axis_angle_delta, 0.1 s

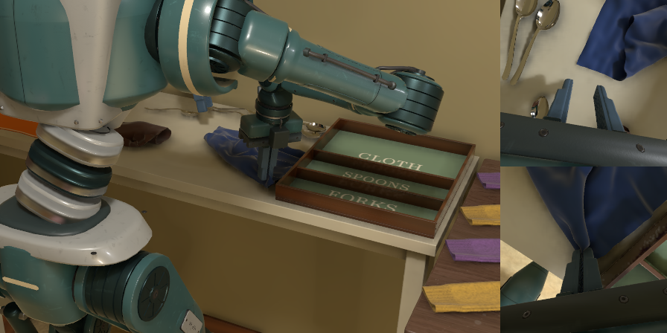R 329 -197 26, 0 10 -100, 73 -68 -6, 3. L 521 23 58, -7 -26 -96, -98 -14 11, 30. Base. Camera -886 -650 719, 82 33 -46, 38 -93 1

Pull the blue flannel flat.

right position: 0.0 0.0 0.0; rotation: 0.39 -0.08 -0.92 0.1; gripper: 0.0
left position: -1.7 -4.1 0.1; rotation: 0.54 -0.01 0.84 6.5
base: 0.0 0.0 0.0
